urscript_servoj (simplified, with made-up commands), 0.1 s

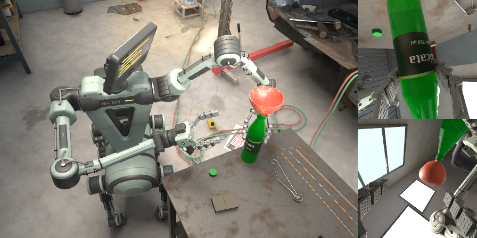R joints 88 -2 -98 110 -47 -48 127, 368 353 299, 22 88 42, -97 24 1, 116. L joints 150 28 99 112 75 101 26, 347 522 172, 80 -44 -41, 48 88 0, 68. Torso joints 212. Camera 987 91 1012, -68 13 -72, 18 98 0
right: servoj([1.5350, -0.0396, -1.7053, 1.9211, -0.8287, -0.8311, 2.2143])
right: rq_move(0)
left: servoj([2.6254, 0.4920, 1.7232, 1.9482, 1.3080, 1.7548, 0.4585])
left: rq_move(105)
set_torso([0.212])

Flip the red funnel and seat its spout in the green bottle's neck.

right: servoj([1.5344, -0.0396, -1.7054, 1.9219, -0.8290, -0.8323, 2.2135])
left: servoj([2.6495, 0.5489, 1.6233, 1.9249, 1.3795, 1.7481, 0.5029])
left: rq_move(117)
